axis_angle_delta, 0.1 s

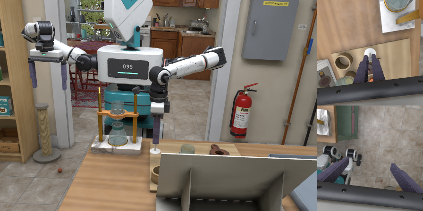R 279 -340 232, 0 0 -100, 0 -100 0, 128. L 499 174 114, 0 0 -100, -100 -3 0, 12. Base. Camera 1418 216 608, -93 -4 -36, -6 100 5

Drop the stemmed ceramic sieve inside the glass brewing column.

right position: 0.0 0.0 0.0
left position: -1.0 -2.2 4.4; rotation: -0.03 0.03 -1.00 1.9; gripper: 0.7
base: 0.0 0.0 0.0
